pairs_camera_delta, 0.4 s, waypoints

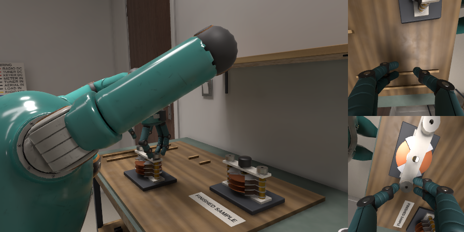R -59 112 785, 4 99 15, 60 -14 79, 29, tips 0 -23 145, 12 22 146, -12 23 147. L -140 76 1031, 4 99 16, -93 9 -36, 29, tips 0 24 146, 12 -23 147, -12 -22 147. Base. Camera 346, -4 -99 -15

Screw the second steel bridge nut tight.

R: position x=+2 y=+0 z=+0 rotation rx=-1.9 ry=-54.9 rz=-8.2 grip=+1 thumb thumb_x=+0 thumb_y=-1 thumb_z=+1 index index_x=+0 index_y=+0 index_z=+0 middle middle_x=+0 middle_y=+0 middle_z=+0 | L: position x=+0 y=-1 z=+0 thumb thumb_x=+0 thumb_y=+0 thumb_z=+0 index index_x=+0 index_y=+0 index_z=+1 middle middle_x=+0 middle_y=+1 middle_z=+0 | base forward=+0 left=+0 turn_left=+0.0
